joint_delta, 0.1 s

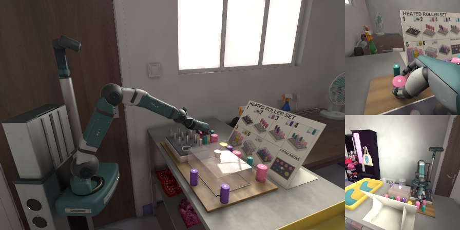R joints -29 21 100 7 54, 617 352 77, 13 63 -77, 98 -20 0, 21, tips 15 20 124, 15 70 125, 6 44 72. Torso joints 411. Base. Camera 501 -704 550, -6 95 -32, 100 5 -2

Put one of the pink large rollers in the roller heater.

R499479483537501485t500513498i501488498m500500497 B500500500
